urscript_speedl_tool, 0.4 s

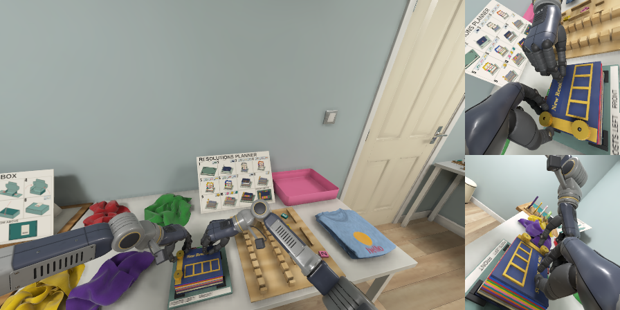R -84 535 363, -43 90 -8, -88 -44 -18, 0, tips 15 39 122, 16 59 125, 6 44 74, -10 40 66, -22 39 59. L -183 531 352, -1 100 0, -60 0 -80, 29, tips 15 -25 124, 24 -69 125, 7 -69 125, -10 -41 64, -22 -40 57. Base. Head -12 24. Camera 618, 0 41 91, 100 0 0

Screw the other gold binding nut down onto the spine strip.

speedl(in_tool([0.000, 0.000, 0.000, 0.00, 0.00, 0.00]), a=5) # right
rq_move(187) # right
set_thumb([0.000, 0.000, 0.000]) # right
set_index([0.000, 0.000, 0.000]) # right
set_middle([0.000, 0.000, 0.000]) # right
set_ring([0.000, 0.000, 0.000]) # right
set_little([0.000, 0.000, 0.000]) # right
speedl(in_tool([0.002, 0.000, 0.001, -0.01, 0.00, -1.18]), a=5) # left
rq_move(177) # left
set_thumb([0.000, 0.000, 0.000]) # left
set_index([0.000, 0.000, 0.000]) # left
set_middle([0.000, 0.000, 0.000]) # left
set_ring([0.000, 0.000, 0.003]) # left
set_little([0.000, 0.000, 0.003]) # left
set_base([0.000, 0.000, 0.000])
set_head([0.00, 0.00])
